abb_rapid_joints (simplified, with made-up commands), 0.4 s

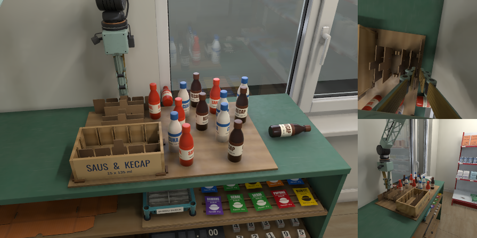R joints 8 61 74 0 45 82, 974 -136 114, 0 0 -100, 100 0 0, 16. Torso joints 225. Base. Camera -77 -256 647, 83 -7 -55, -10 -99 -2
MoveAbsJ [8.2,60.8,74.0,0.1,45.3,81.9], v10, fine, tool0;
g_MoveTo 16.0;
Set_torso [224.7];
Set_base [0.0,0.0,0.0];

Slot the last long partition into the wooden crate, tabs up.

MoveAbsJ [8.2,62.0,74.0,0.1,44.2,81.9], v60, fine, tool0;
g_MoveTo 0.0;
